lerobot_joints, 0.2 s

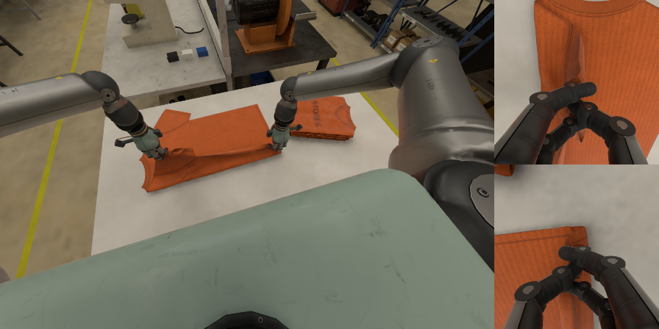R joints 87 46 -118 100 -60 -7 -37, 489 -275 69, 1 0 -100, -100 0 -1, 0, tips 0 -3 142, 23 -11 140, 0 12 149, -23 -12 140. L joints 94 38 -111 95 -70 1 -33, 546 222 154, 1 0 -100, 100 1 1, 0, tips 0 -1 140, 23 12 139, 0 -15 149, -23 13 140. Torso joints 854. Base. Camera 116 -18 740, 42 -13 -90, -29 -96 0
{"right_j1.pos": 87.4, "right_j2.pos": 45.8, "right_j3.pos": -118.3, "right_j4.pos": 100.0, "right_j5.pos": -60.2, "right_j6.pos": -7.3, "right_j7.pos": -37.4, "right_grip.pos": 0, "right_thumb_x.pos": 0.0, "right_thumb_y.pos": -2.9, "right_thumb_z.pos": 142.1, "right_index_x.pos": 23.0, "right_index_y.pos": -10.7, "right_index_z.pos": 140.1, "right_middle_x.pos": 0.0, "right_middle_y.pos": 12.3, "right_middle_z.pos": 149.2, "right_ring_x.pos": -23.0, "right_ring_y.pos": -11.7, "right_ring_z.pos": 140.3, "left_j1.pos": 94.0, "left_j2.pos": 37.6, "left_j3.pos": -111.4, "left_j4.pos": 94.5, "left_j5.pos": -70.4, "left_j6.pos": 1.2, "left_j7.pos": -33.1, "left_grip.pos": 0, "left_thumb_x.pos": 0.0, "left_thumb_y.pos": -1.5, "left_thumb_z.pos": 140.5, "left_index_x.pos": 23.0, "left_index_y.pos": 12.4, "left_index_z.pos": 139.5, "left_middle_x.pos": 0.0, "left_middle_y.pos": -15.1, "left_middle_z.pos": 148.8, "left_ring_x.pos": -23.0, "left_ring_y.pos": 12.6, "left_ring_z.pos": 139.9, "t1.pos": 854.0, "forward.pos": 0.0, "left.pos": 0.0, "turn_left.pos": 0.0}

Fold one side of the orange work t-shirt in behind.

{"right_j1.pos": 86.7, "right_j2.pos": 44.5, "right_j3.pos": -118.1, "right_j4.pos": 97.1, "right_j5.pos": -59.6, "right_j6.pos": -6.6, "right_j7.pos": -38.6, "right_grip.pos": 0, "right_thumb_x.pos": 0.0, "right_thumb_y.pos": 16.0, "right_thumb_z.pos": 129.9, "right_index_x.pos": 23.0, "right_index_y.pos": -10.1, "right_index_z.pos": 139.4, "right_middle_x.pos": 0.0, "right_middle_y.pos": -12.9, "right_middle_z.pos": 138.1, "right_ring_x.pos": -23.0, "right_ring_y.pos": -13.1, "right_ring_z.pos": 139.9, "left_j1.pos": 91.8, "left_j2.pos": 33.8, "left_j3.pos": -112.1, "left_j4.pos": 85.5, "left_j5.pos": -68.4, "left_j6.pos": 2.3, "left_j7.pos": -37.6, "left_grip.pos": 0, "left_thumb_x.pos": 0.0, "left_thumb_y.pos": -17.7, "left_thumb_z.pos": 129.0, "left_index_x.pos": 23.0, "left_index_y.pos": 12.4, "left_index_z.pos": 139.4, "left_middle_x.pos": 0.0, "left_middle_y.pos": 7.9, "left_middle_z.pos": 138.8, "left_ring_x.pos": -23.0, "left_ring_y.pos": 12.3, "left_ring_z.pos": 139.9, "t1.pos": 854.1, "forward.pos": 0.0, "left.pos": 0.0, "turn_left.pos": 0.0}
